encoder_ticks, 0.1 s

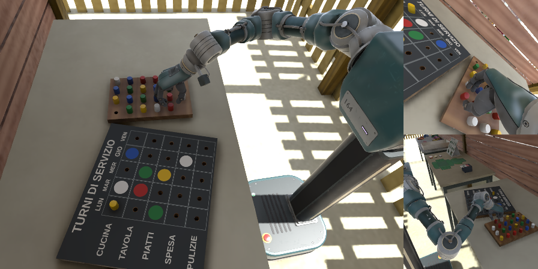R joints 29 60 -33 115 42 -73 43, 526 -262 67, 0 1 -100, 100 -4 0, 29, tips 15 24 124, 24 68 125, 7 68 125, -10 40 66, -21 39 59. Torso joints 658. Base. Camera 574 315 715, -16 -55 -82, -98 18 7
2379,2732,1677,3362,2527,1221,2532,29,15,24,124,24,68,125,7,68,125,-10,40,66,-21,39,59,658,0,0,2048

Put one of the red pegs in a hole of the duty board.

2359,2729,1671,3350,2509,1246,2532,12,15,34,124,24,60,125,7,60,125,-10,40,66,-21,39,59,658,0,0,2048
